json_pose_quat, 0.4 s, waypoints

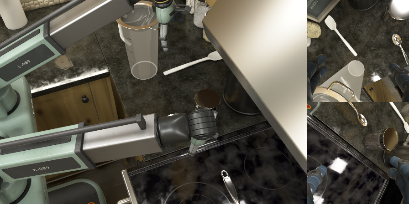R 644 -245 197, 25 43 -87, 68 56 47, 116, tips 0 -67 146, 12 66 147, -12 66 147. L 691 113 298, 22 12 -97, -62 -75 -23, 114, tips 0 66 146, 12 -65 147, -12 -65 147. Camera 354 -750 1045, 18 61 -77, 94 -34 -5
{"right": {"position": [0.644, -0.245, 0.197], "rotation": [0.026, 0.393, 0.883, 0.255], "gripper": 0.116, "thumb": [0.000, -0.067, 0.146], "index": [0.012, 0.066, 0.147], "middle": [-0.012, 0.066, 0.147]}, "left": {"position": [0.691, 0.113, 0.298], "rotation": [0.096, -0.932, 0.339, -0.081], "gripper": 0.114, "thumb": [0.000, 0.066, 0.146], "index": [0.012, -0.065, 0.147], "middle": [-0.012, -0.065, 0.147]}}

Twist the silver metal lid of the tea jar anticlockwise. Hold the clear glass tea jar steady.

{"right": {"position": [0.663, -0.203, 0.145], "rotation": [-0.035, 0.552, 0.736, 0.389], "thumb": [0.000, -0.067, 0.145], "index": [0.012, 0.066, 0.146], "middle": [-0.012, 0.067, 0.146]}, "left": {"position": [0.709, 0.059, 0.258], "rotation": [0.048, -0.897, 0.425, -0.110], "gripper": 0.115}}
